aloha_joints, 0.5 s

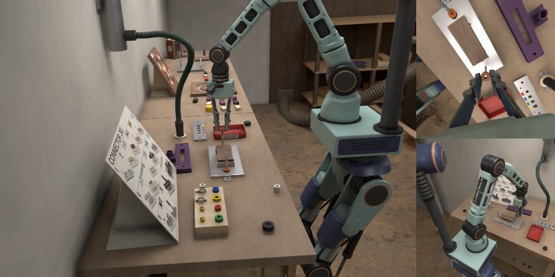R joints 15 23 -1 115 1 42 -91, 444 -121 974, 0 0 -100, 96 -27 0, 23. Torso joints 398. Base. Camera 515 1208 1503, -1 -92 -40, -100 3 -5
[0.262, 0.397, -0.024, 2.012, 0.011, 0.727, -1.593, 0.17, 0.398, 0.000, 0.000, 0.000]

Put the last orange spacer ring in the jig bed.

[0.263, 0.411, -0.022, 2.016, 0.010, 0.709, -1.600, 0.13, 0.398, 0.000, 0.000, 0.000]
